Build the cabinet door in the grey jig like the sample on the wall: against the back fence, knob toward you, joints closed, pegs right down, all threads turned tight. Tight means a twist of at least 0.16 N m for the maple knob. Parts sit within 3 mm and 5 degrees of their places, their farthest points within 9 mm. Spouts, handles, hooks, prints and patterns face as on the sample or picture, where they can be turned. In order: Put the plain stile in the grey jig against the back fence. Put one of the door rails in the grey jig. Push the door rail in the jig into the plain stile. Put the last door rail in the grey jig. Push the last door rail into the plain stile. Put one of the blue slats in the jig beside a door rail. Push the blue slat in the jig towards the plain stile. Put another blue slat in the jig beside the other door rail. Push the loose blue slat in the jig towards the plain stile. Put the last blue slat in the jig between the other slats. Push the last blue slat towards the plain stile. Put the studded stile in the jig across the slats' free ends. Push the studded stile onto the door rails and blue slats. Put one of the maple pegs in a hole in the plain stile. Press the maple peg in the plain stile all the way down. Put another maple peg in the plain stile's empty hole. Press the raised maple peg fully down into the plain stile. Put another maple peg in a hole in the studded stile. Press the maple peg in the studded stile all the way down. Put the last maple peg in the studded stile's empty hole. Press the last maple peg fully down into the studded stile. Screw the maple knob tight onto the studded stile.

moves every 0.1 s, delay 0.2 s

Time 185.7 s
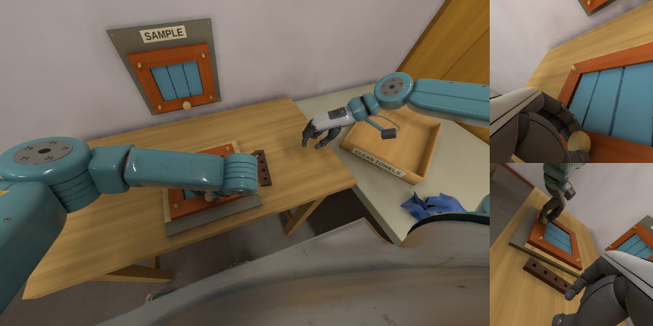C555 R551604337486599501402486510013t515527625i515567626m506543574e623540282 L473620302499600500586500449022t514471624i524435625m506434625e425551283

L500501502500552499500t500475491m500509496
L500501502500548499500t497474491m500509496e464481488
L500500501500536499500t495472490i498512497m500509496
L501500501500523499500t492472489e481494491
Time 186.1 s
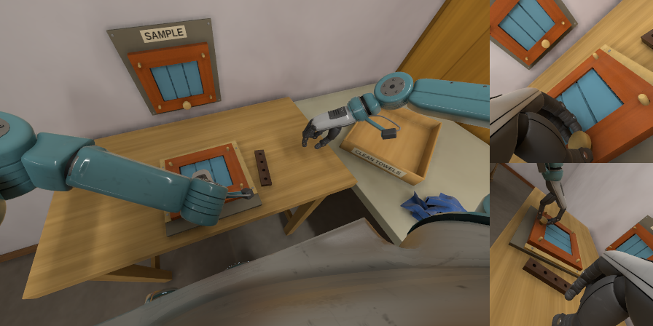C555 R551604337486599501402486510013t515527625i515567626m506543574e623540282 L473620302499600500527500404021t522472624i524435624m506436624e412541280

L500500501500511499500m501510495
L500500501500504499500t489475490i499512496
Lt488476490
Lt487476490
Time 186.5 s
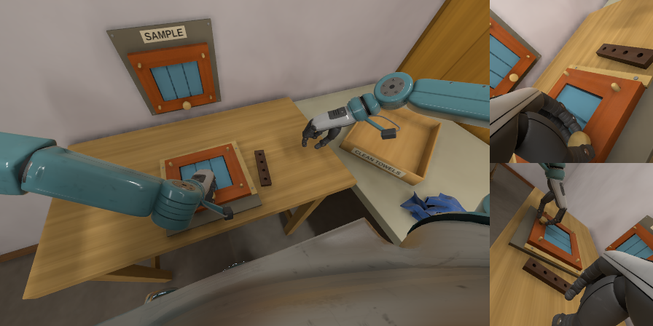C555 R551604337486599501402486510013t515527625i515567626m506543574e623540282 L473621302499600500499500400020t524470624i523434625m506435625e407539278

L500500502500498499500t495485495i499507498m500506497
L499500503500491499500t498496500i500501500m500501500
L499499504500487499500t501500500i500499500m500499500
L499500504501490499500t501500500i500498500m500498500
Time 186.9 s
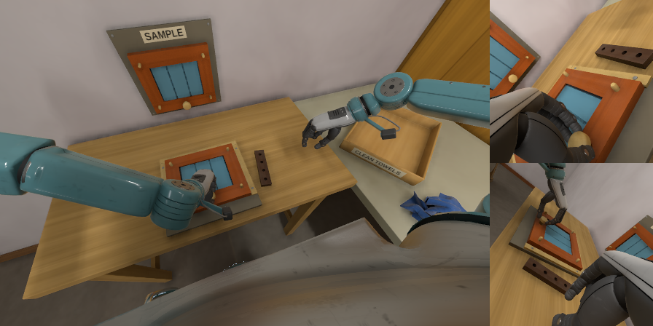C555 R551604337486599501402486510013t515527625i515567626m506543574e623540282 L473621302499600499504500400021t523472624i524435625m506436624e408540279

Lt500499499i500497500m500497500
L500500503500499499500t499499499i500496500m500496500
Lt497504499i500492500m500493500
Lt493510500i500487501m500488501
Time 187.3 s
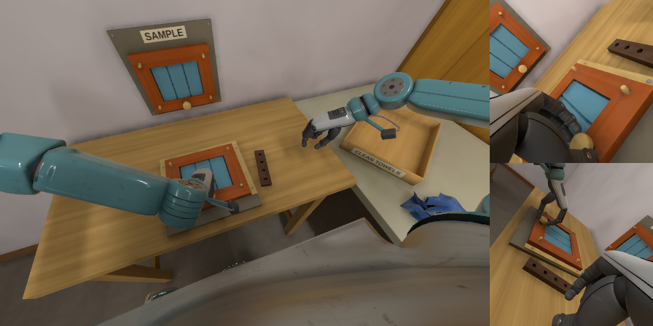C555 R551604337486599501402486510013t515527625i515567626m506543574e623540282 L472620303499600500512500401028t525476624i524433625m506433625e409541279

L501498501t490517500i500483501m500484501
L501491500t490521499i500484501m500484501
L501481499t496511500i500491500
L500470500t500503500
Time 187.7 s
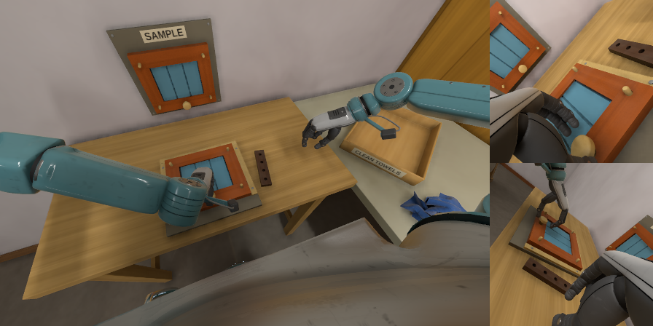C555 R551604337486599501402486510013t515527625i515567626m506543574e623540282 L472620304499600500512500401057t517490624i524417626m506419626e409540279

L500463500
L500460500t501498500
L501462500
L501470500
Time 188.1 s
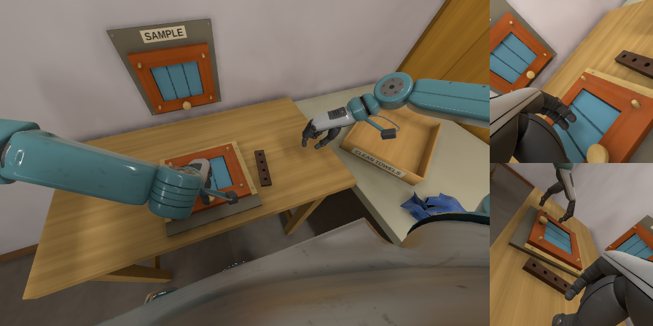C555 R551604337486599501402486510013t515527625i515567626m506543574e623540282 L472606304500600500512500401071t515497624i524411626m506411626e407530278

L500480500
L500491500
hold
L500500500
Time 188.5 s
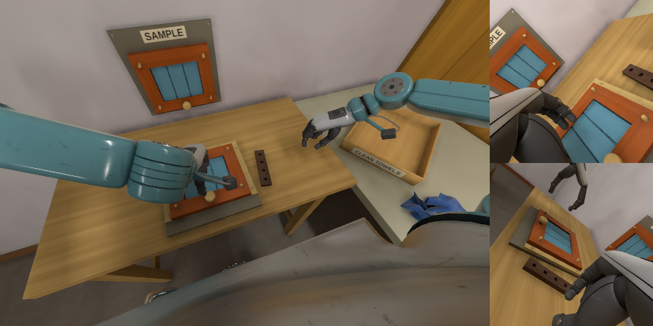C555 R551604337486599501402486510013t515527625i515567626m506543574e623540282 L472595304500600500512500401070t515496624i524411626m506411626e406524276

hold
hold
hold
hold
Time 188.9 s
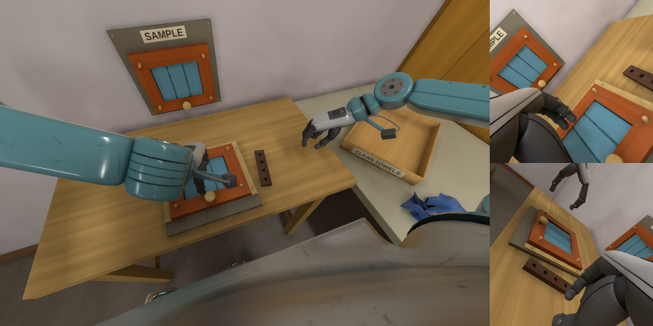C555 R551604337486599501402486510013t515527625i515567626m506543574e623540282 L472595304500600500512500401070t515496624i524411626m506411626e406524276

hold
hold
hold
hold
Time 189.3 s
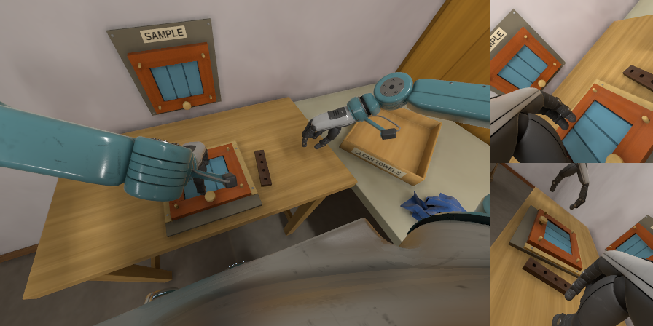C555 R551604337486599501402486510013t515527625i515567626m506543574e623540282 L472595304500600500512500401070t515496624i524411626m506411626e406524276

done
